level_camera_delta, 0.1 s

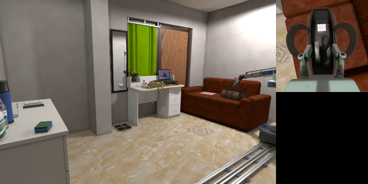R 1951 432 3233, -21 82 53, 93 0 37, 63. Base. Camera 1212, 0 17 99, 100 0 0

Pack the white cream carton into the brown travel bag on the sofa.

R509457477500500500517 B500500500
